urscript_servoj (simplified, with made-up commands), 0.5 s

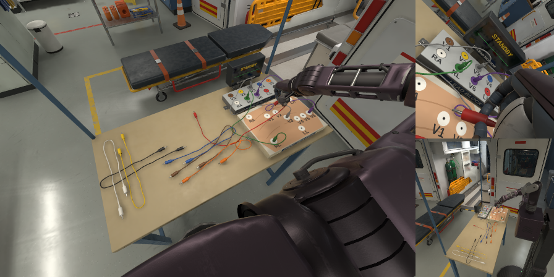R joints 14 99 -44 105 50 -34 50, 402 -504 1026, -3 -18 -98, 98 -22 2, 3, tips 14 26 91, 16 45 93, 5 37 53, -9 36 47, -18 35 43. Torso joints 788. Base. Head -28 57. Camera 112 -37 1495, 48 -25 -84, -47 -88 0
servoj([0.2476, 1.7355, -0.7616, 1.8316, 0.8650, -0.5852, 0.8642])
rq_move(246)
set_thumb([0.014, 0.026, 0.091])
set_index([0.016, 0.045, 0.093])
set_middle([0.005, 0.037, 0.053])
set_ring([-0.009, 0.036, 0.047])
set_little([-0.018, 0.035, 0.043])
set_torso([0.788])
set_base([0.000, 0.000, 0.0000])
set_head([-0.4888, 0.9963])

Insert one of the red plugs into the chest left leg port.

servoj([0.3131, 1.7103, -1.1834, 1.8057, -0.0186, -0.8802, 1.2311])
rq_move(255)
set_thumb([0.015, 0.037, 0.086])
set_index([0.018, 0.030, 0.083])
set_ring([-0.009, 0.036, 0.046])
set_torso([0.787])
set_head([-0.4873, 0.9963])
